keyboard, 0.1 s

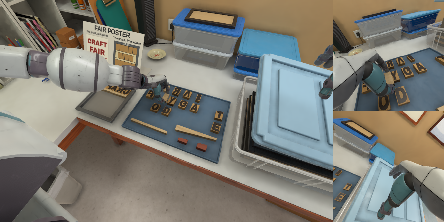R 421 266 320, 0 100 0, 50 0 87, 119, tips 21 -14 152, 30 130 154, 6 130 155. L -8 596 549, 34 94 -7, -37 6 -93, 28, tips 21 -24 153, 22 -90 155, 8 -55 79. Camera 1465, 0 80 60, 100 0 0

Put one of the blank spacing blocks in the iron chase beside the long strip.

L> a27 w1 x15
